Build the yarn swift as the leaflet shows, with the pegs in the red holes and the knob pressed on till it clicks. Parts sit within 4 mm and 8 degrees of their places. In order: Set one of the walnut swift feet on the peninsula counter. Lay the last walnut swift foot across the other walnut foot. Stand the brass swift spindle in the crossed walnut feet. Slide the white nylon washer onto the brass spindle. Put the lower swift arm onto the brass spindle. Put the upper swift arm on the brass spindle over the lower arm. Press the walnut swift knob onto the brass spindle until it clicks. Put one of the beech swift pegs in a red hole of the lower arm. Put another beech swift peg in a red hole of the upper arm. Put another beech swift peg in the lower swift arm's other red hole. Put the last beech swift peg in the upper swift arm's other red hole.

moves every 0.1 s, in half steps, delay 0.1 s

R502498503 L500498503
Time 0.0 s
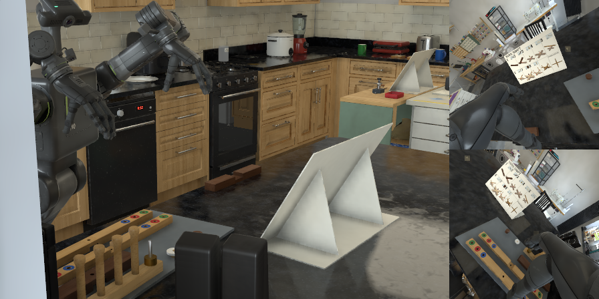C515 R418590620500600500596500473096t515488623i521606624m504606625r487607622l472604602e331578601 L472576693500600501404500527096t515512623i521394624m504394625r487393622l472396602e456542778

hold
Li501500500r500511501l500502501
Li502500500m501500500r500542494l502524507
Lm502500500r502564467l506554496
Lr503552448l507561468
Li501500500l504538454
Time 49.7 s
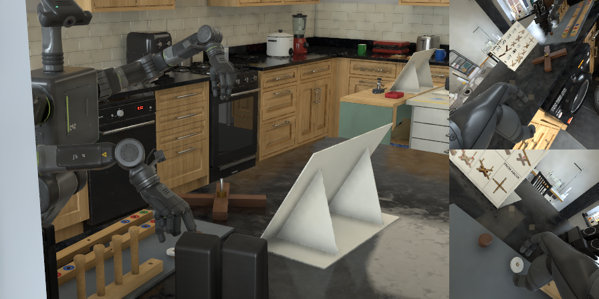C515 R470648594500600500590500456047t515516625i524577625m506577625r490540566l479539560e370601597 L496598801500600500452500587049t515485624i524421625m507421626r490460566l479461559e426583857

R500532500
R499524498
R499514498
hold
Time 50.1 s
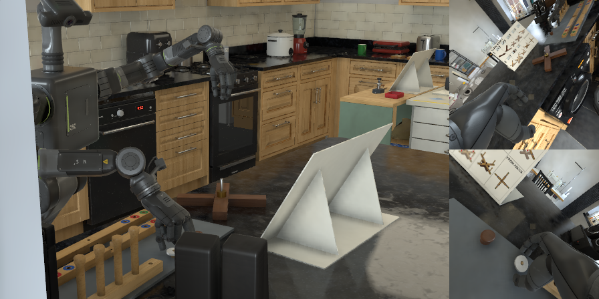C515 R471654594500600500590500457047t515516625i524577625m506577625r490540566l479539560e370602597 L496598801500600500452500587049t515485624i524421625m507421626r490460566l479461559e426583857

hold
hold
Rt500505499i500496500m500495500
hold
Rt500505500i500496500
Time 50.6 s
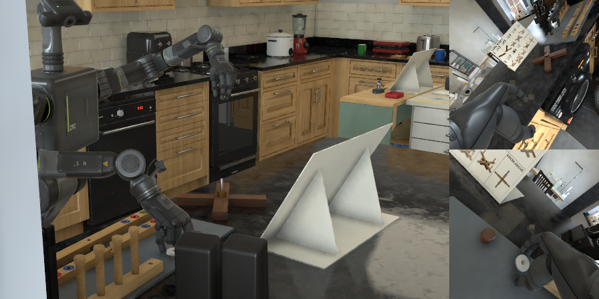C515 R471654594500600500590500457045t515516625i524576625m506577625r490540566l479539560e370602597 L496598801500600500452500587049t515485624i524421625m507421626r490460566l479461559e426583857

Rt500503500i500496500m500496500
Rt500503500i500496500m500496500
Rt500504500
Ri499500500l500500499
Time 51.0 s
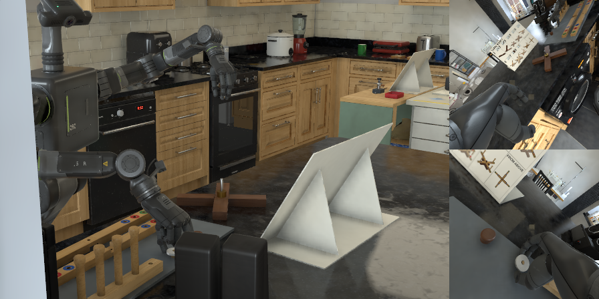C515 R471654594500600500590500456034t515522624i524570625m506570625r490540566l479539560e370602597 L496598801500600500452500587049t515485624i524421625m507421626r490460566l479461559e426583857

Rt501515497i499494499m500494498r500501498l500500498
Rt501520495i499492498m500491497r500500497l501500497
Rt501513497i499494499m500493498r500500497
R501484502t501514497i499493499m500491498r500500497l501501497
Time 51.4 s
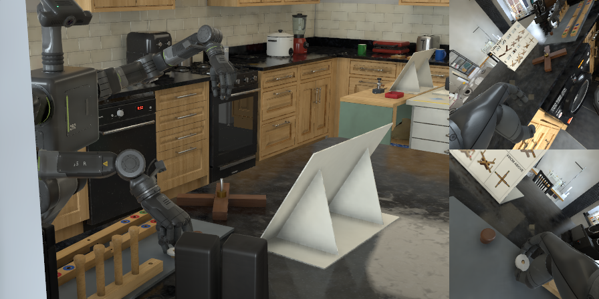C515 R471654594500600500590500456028t516526624i524569625m506569625r490540564l479539558e370602597 L496598801500600500452500587049t515485624i524421625m507421626r490460566l479461559e426583857

R502462506t500511497i499494499m500492498r500500497
R508448529t500509498i500495499m500493498r500500497l500500498
R517450564500496500500t500507498i500497499m500496498r500500497l500500498
R526462597500494500500t500505499i500498500m500497499l500500498
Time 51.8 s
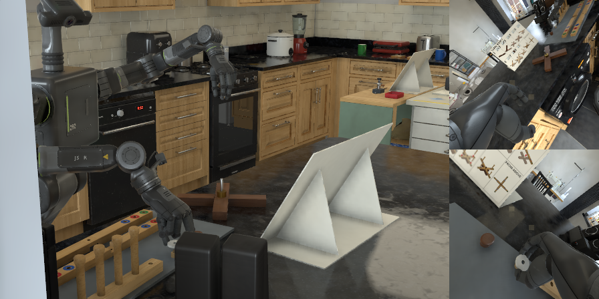C515 R471649596500600500590500456028t515525624i524568625m506569625r490540561l479540555e371601597 L496598801500600500452500587049t515485624i524421625m507421626r490460566l479461559e426583857

R528472610500494500500t500504499i500499500m500498499r500501498l500501498
R529478612500494500500m500497499l500501499
R529480612500494500500t500505499r499502500e567502521
R529480612500494500500t501506499m500496499r499501500e573498526
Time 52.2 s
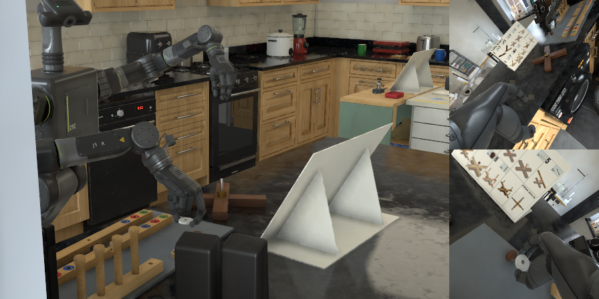C515 R477642617500600500592500460030t515524624i524568625m506569625r490541558l479540553e380602599 L496598801500600500452500587049t515485624i524421625m507421626r490460566l479461559e426583857

R528480610501494502500t501508499i499497499m500495499r500501499
R528480610501494502500r500501498l500501499
R527480609500494500500
R528480610500494500500t500505499i500498500m500497499
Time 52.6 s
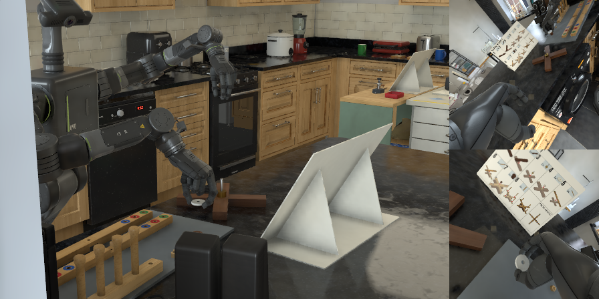C515 R484639639500600500593501464029t516524624i524568625m506569625r490542558l479541552e395602605 L496598801500600500452500587049t515485624i524421625m507421626r490460566l479461559e426583857

R527480609500494500500t500504499i500499500r500500501l500500501e578492552
R528480610500494500500m500498499r500499502l501499502
R527480609500494500500r500499503
R526480607502494499500m500497499l501499502
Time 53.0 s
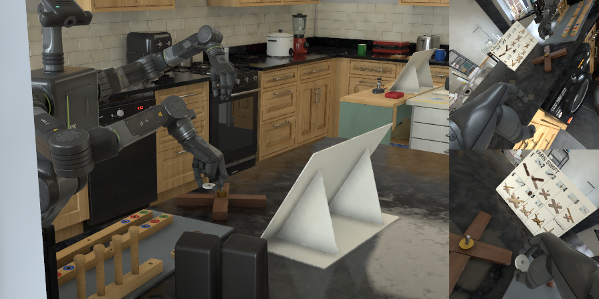C515 R490635662499600500595500468030t515524624i524568625m506569625r490542558l478541553e411602615 L496599801500600500452500587049t515485624i524421625m507421626r490460566l479461559e426583857

R527480609502494499500
R524490598e556490570
R519510580500496500500e543496560
R511526549t500505499
